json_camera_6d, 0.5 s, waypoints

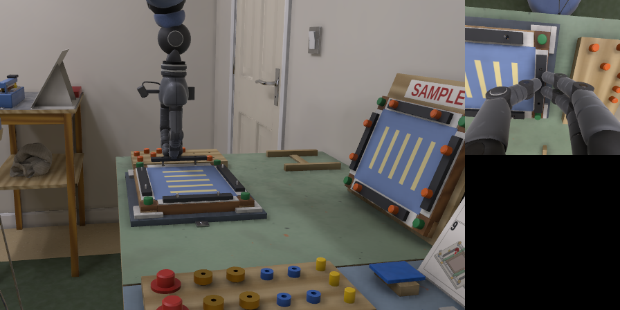R -145 -14 1202, -4 97 23, -24 -23 94, 0, tips 0 -14 175, 15 8 177, -15 8 177. Base. Camera 339, 3 -97 -23
{"arm": {"position": [-0.145, -0.014, 1.202], "rotation": [-0.969, 0.019, -0.245, -0.243, -0.233, 0.942], "gripper": 0.000, "thumb": [0.000, -0.014, 0.175], "index": [0.015, 0.008, 0.177], "middle": [-0.015, 0.008, 0.177]}, "base": [0.000, 0.000, 0.000]}

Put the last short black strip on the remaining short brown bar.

{"arm": {"position": [-0.145, -0.006, 1.204], "rotation": [-0.969, 0.019, -0.245, -0.243, -0.233, 0.942], "gripper": 0.000, "thumb": [0.000, -0.007, 0.172], "index": [0.015, 0.002, 0.175], "middle": [-0.015, 0.003, 0.175]}, "base": [0.000, 0.000, 0.000]}
